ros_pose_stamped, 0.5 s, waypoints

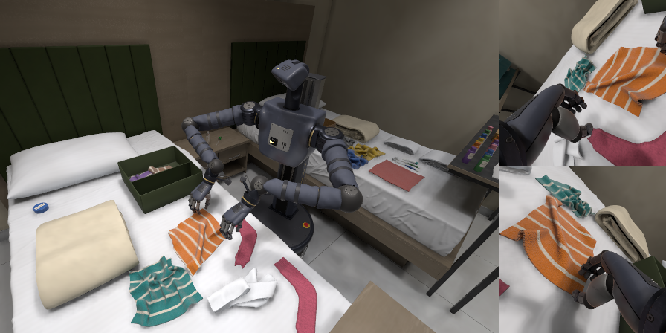R 500 -161 608, 2 0 -100, 100 -3 2, 32, tips 15 23 124, 21 70 126, 4 71 125, -12 71 121, -28 73 109. L 568 86 702, 8 9 -99, -91 41 -4, 32, tips 15 -23 124, 21 -70 125, 4 -70 125, -12 -71 122, -27 -72 109. Base. Camera 1055 478 1437, -68 -47 -56, -60 79 7
right_pose: {position: {x: 0.5003, y: -0.1613, z: 0.6081}, orientation: {x: 0.718, y: 0.696, z: 0.008, w: 0.008}}
right_gripper: {position: 0.0322}
right_thumb: {thumb_x: 0.0152, thumb_y: 0.0232, thumb_z: 0.1242}
right_index: {index_x: 0.0207, index_y: 0.0702, index_z: 0.1256}
right_middle: {middle_x: 0.0040, middle_y: 0.0706, middle_z: 0.1252}
right_ring: {ring_x: -0.0122, ring_y: 0.0707, ring_z: 0.1212}
right_little: {little_x: -0.0277, little_y: 0.0726, little_z: 0.1092}
left_pose: {position: {x: 0.5683, y: 0.0862, z: 0.7017}, orientation: {x: -0.542, y: 0.838, z: 0.014, w: 0.056}}
left_gripper: {position: 0.0320}
left_thumb: {thumb_x: 0.0151, thumb_y: -0.0233, thumb_z: 0.1243}
left_index: {index_x: 0.0208, index_y: -0.0705, index_z: 0.1252}
left_middle: {middle_x: 0.0038, middle_y: -0.0701, middle_z: 0.1254}
left_ring: {ring_x: -0.0123, ring_y: -0.0707, ring_z: 0.1218}
left_little: {little_x: -0.0275, little_y: -0.0724, little_z: 0.1088}
base: {forward: 0.0000, left: 0.0000, turn_left: 0.000}

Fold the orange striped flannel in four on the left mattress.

right_pose: {position: {x: 0.4994, y: -0.1612, z: 0.5948}, orientation: {x: 0.718, y: 0.696, z: 0.008, w: 0.008}}
right_gripper: {position: 0.0325}
right_thumb: {thumb_x: 0.0150, thumb_y: 0.0229, thumb_z: 0.1242}
right_index: {index_x: 0.0210, index_y: 0.0705, index_z: 0.1252}
right_little: {little_x: -0.0277, little_y: 0.0728, little_z: 0.1092}
left_pose: {position: {x: 0.5683, y: 0.0862, z: 0.7018}, orientation: {x: -0.542, y: 0.838, z: 0.014, w: 0.056}}
left_gripper: {position: 0.0319}
left_thumb: {thumb_x: 0.0149, thumb_y: -0.0228, thumb_z: 0.1241}
left_middle: {middle_x: 0.0038, middle_y: -0.0704, middle_z: 0.1254}
left_ring: {ring_x: -0.0122, ring_y: -0.0709, ring_z: 0.1218}
left_little: {little_x: -0.0276, little_y: -0.0722, little_z: 0.1090}
base: {forward: 0.0001, left: 0.0000, turn_left: 0.000}
